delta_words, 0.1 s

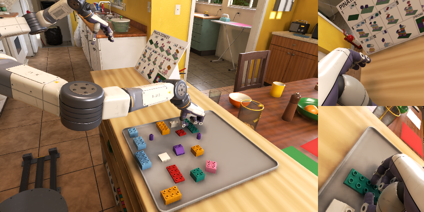R 151 487 689, 0 100 0, 90 0 44, 7, tips 18 31 106, 18 63 108, 6 44 71, -10 40 64, -21 39 57. L -291 247 1106, 0 100 0, -69 0 -72, 96, tips 15 12 123, 21 -106 124, 4 -106 125, -13 -107 122, -28 -104 102. Camera 495, 2 50 87, 100 -4 0

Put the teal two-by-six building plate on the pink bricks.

R right 0 close 3t501502499i501497499m500500497r499501497l500501497 L right 0
